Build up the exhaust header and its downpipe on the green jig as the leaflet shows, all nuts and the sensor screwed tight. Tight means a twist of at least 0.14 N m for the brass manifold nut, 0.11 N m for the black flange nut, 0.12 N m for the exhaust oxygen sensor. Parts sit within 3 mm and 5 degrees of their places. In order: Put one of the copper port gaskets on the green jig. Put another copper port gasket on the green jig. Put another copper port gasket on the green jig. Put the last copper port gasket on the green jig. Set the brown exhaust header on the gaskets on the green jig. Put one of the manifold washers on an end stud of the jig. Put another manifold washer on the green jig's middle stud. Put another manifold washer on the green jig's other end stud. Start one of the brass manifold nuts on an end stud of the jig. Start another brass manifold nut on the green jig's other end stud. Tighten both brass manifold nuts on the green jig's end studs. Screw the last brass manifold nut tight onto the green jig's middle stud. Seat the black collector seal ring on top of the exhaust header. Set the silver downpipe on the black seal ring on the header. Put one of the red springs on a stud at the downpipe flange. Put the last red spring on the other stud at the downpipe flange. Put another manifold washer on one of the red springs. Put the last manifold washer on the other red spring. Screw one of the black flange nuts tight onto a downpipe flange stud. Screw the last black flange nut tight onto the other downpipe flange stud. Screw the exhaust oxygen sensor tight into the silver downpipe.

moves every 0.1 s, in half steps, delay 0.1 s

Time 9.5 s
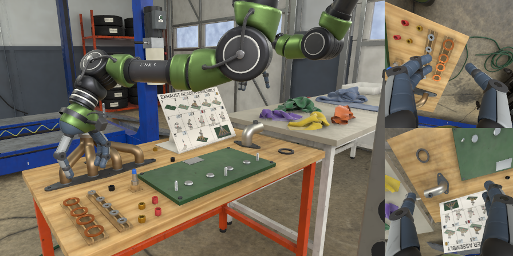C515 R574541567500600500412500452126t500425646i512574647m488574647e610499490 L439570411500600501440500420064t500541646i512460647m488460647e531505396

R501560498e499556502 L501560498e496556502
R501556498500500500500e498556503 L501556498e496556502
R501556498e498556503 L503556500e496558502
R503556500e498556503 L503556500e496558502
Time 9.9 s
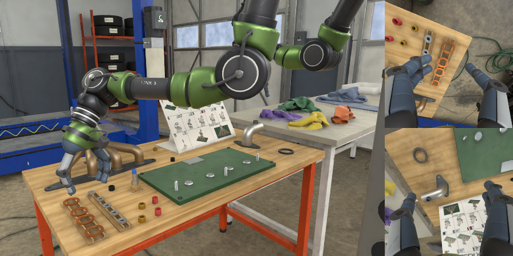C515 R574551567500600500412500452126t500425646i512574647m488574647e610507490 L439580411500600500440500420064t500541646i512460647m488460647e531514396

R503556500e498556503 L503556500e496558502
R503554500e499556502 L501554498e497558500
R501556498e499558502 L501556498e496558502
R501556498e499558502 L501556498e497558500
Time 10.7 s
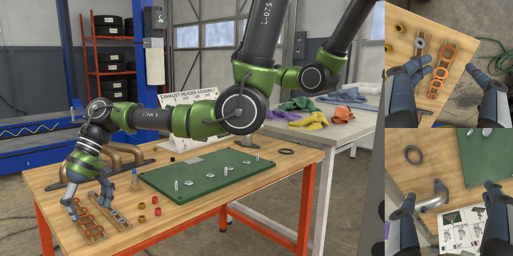C515 R574568567500600500412500452126t500425646i512574647m488574647e610525490 L439598411500600501440500420064t500541646i512460647m488460647e531532396

hold
hold
hold
L503518500t500496500i500504500m500504500
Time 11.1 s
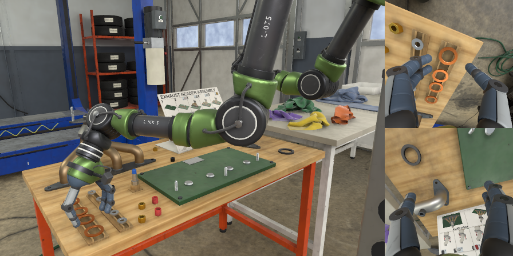C515 R574571567500600500412500452126t500425646i512574647m488574647e610530491 L439600411500600500440500420064t500541646i512460647m488460647e531537396

L504532501t500495500i500505500m500505500
R501500498 L504544501497500500500i500505500m500505500
L504542501t500495500i500505500m500505500
L503534500t500495500i500505500m500505500
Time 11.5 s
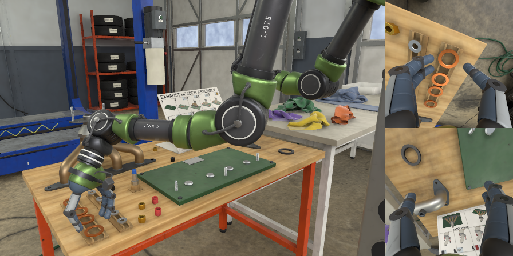C515 R574571567500600500412500452126t500425646i512574647m488574647e610530491 L439605411500600500440500420055t500537646i512464647m488464647e531537396

L503524500t500495500i500505500m500505500
L503514500t500494500i500505500m500505500
Lt500494500i500505500m500505500
Lt500494500i500505500m500505500
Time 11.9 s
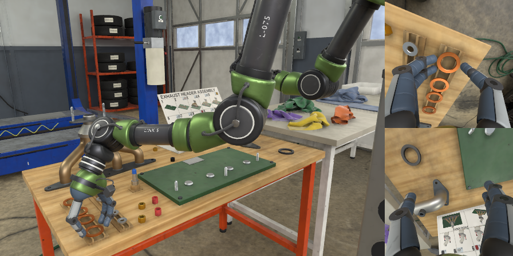C515 R574571567500600500412500452126t500425646i512574647m488574647e610530491 L439609411500600499440499420045t500531646i512469647m488469647e530536397

Lt500494500i500505500m500505500
Lt500494500i500505500m500505500
Lt500494500i500505500m500505500
Lt500494500i500505500m500499500
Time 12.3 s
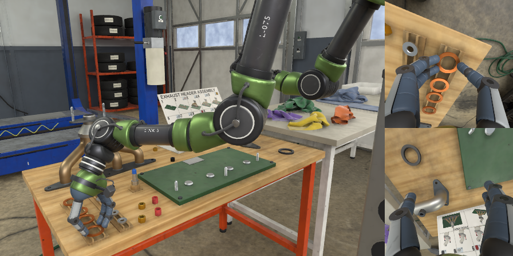C515 R574571567500600500412500452126t500425646i512574647m488574647e610530490 L439609411500600499440499420032t500524646i512475647m488475647e530536397

Lt500494500i500502500
Lt500498500m500501500
Lt500494498i500505499m500506499
L503494500t500489495i500509497m500510497
L503484500t500486494i500512496m500512497
L501470498
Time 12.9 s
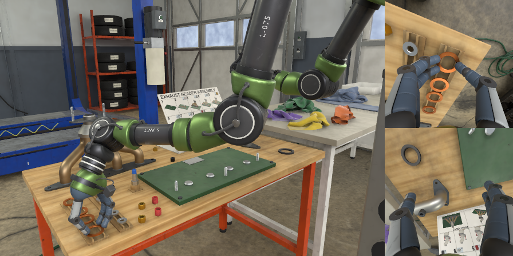C515 R574571567500600500412500452126t500425646i512574647m488574647e610530491 L439609411500600499440499420028t500521646i512475647m488475647e530536397

L501462498
L501468498
hold
hold
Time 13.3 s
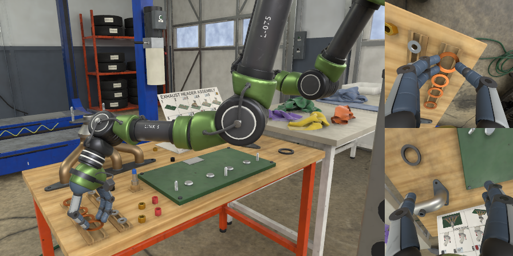C515 R574571567500600500412500452126t500425646i512574647m488574647e610530491 L439604411500600499440499420028t500520646i512475647m488475647e531537397

hold
hold
L516494515502502501500
L535488536502506501500
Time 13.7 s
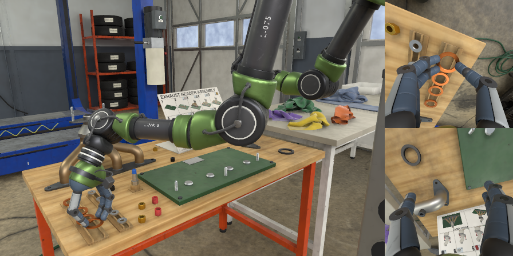C515 R574571567500600500412500452126t500425646i512574647m488574647e610530491 L439603411500600499440499420028t500520646i512475647m488475647e531537397

L563484565503514500500
L584478590503522500500
L602476607503528500500
L612474617503530500500
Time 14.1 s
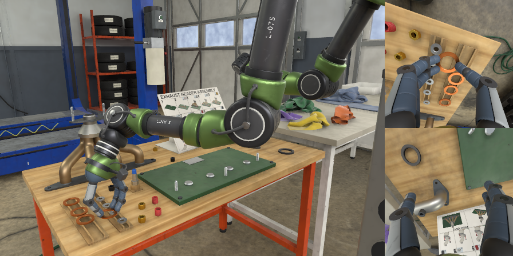C515 R574571567500600500412500452126t500425646i512574647m488574647e610530490 L446602419500600500435500424028t500520646i512475647m488475647e536537396

L617472619501534498500
L622470620501536498500
L623470618498540499500
L626472618498542499500
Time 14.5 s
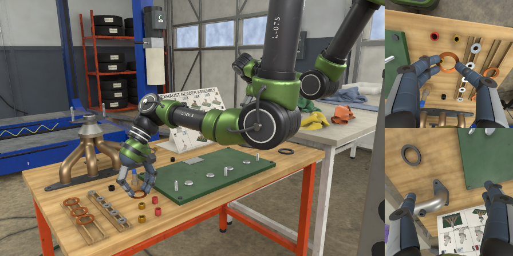C515 R574571567500600500412500452126t500425646i512574647m488574647e610530491 L466597440499600500422500438028t500520646i512475647m488475647e544538393

L626480618498546499500
L623490621500548497500
L616506621501552498500
L606522617503552500500
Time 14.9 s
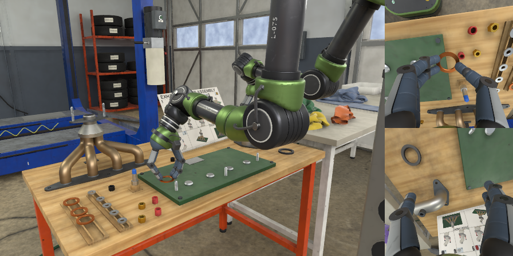C515 R574571567500600500412500452126t500425646i512574647m488574647e610530491 L483594456499600499411499455028t500520646i512475647m488475647e546538392

L586532601504548498500
L565536582506538499500
L539528551504526498500
L520516529
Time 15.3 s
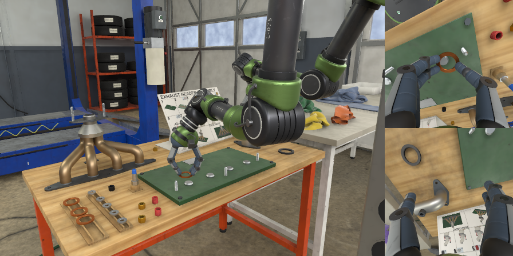C515 R574571567500600500412500452126t500425646i512574647m488574647e610530491 L498599474499600500402499481028t500520646i512475647m488475647e545538395

hold
L503502502
hold
hold
hold
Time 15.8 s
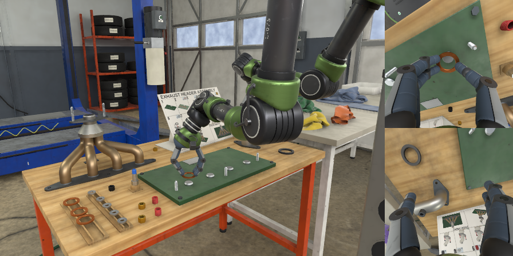C515 R574571567500600500412500452126t500425646i512574647m488574647e610530490 L499600476500600501401500486028t500520646i512475647m488475647e545538397

hold
L500510497502500501500
L498522499
L498530499
L500530500
L501526498
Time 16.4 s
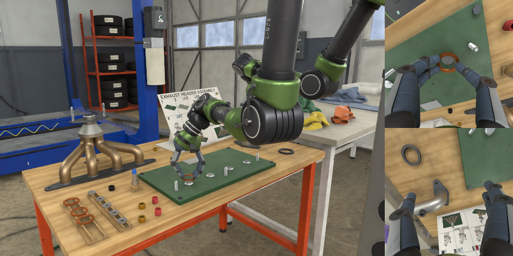C515 R574571567500600500412500452126t500425646i512574647m488574647e610530491 L499603476499600501401500486028t500520646i512475647m488475647e545538397

L501522498
L501518498
L501514498
hold
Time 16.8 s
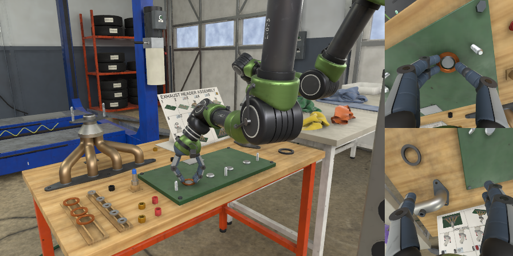C515 R574571567500600500412500452126t500425646i512574647m488574647e610530491 L499607476499600502401500486028t500520646i512475647m488475647e545538397

L501504498
hold
hold
hold
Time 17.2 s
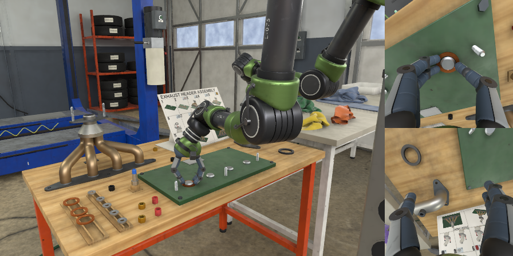C515 R574571567500600500412500452126t500425646i512574647m488574647e610530491 L499608476499600502401500486028t500520646i512475647m488475647e545538397

Lt500489496i500510497m500509497
L500496497500502500500t500501499i500500499m500500499
L498478496t500516500i500489500m500489500
L489458491t500520500i500485500m500485500
L463442473t500518500i500486500m500486500
